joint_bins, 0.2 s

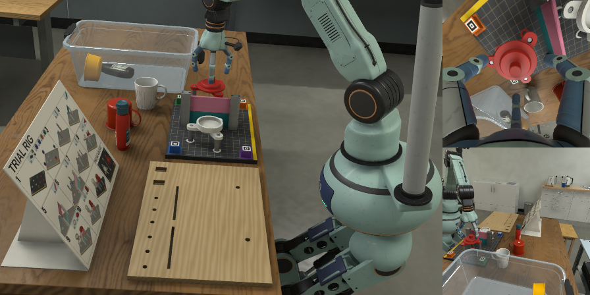R joints 44 29 86 9 57 -78, 387 -377 166, 1 0 -100, 86 50 0, 103, tips 0 -59 147, 51 30 147, -51 29 147. Torso joints 204. Base. Camera 416 1236 862, -5 -85 -52, -100 0 8

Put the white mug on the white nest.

117 131 112 123 140 136 184 128 128 128 128 128 128 128 128 128 128 128 128 128
